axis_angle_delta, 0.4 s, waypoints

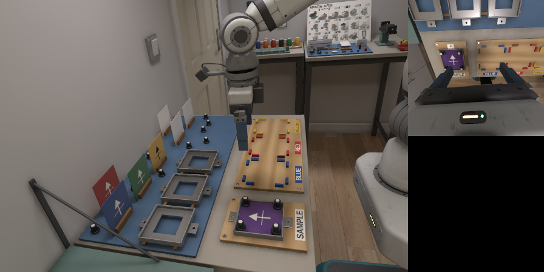R 471 97 183, 0 0 -100, 0 -100 0, 110. Base. Camera 403 676 506, 25 -84 -48, -97 -21 -13

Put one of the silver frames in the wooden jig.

position: 0.0 0.0 -2.9; rotation: 0.18 -0.98 0.04 0.1
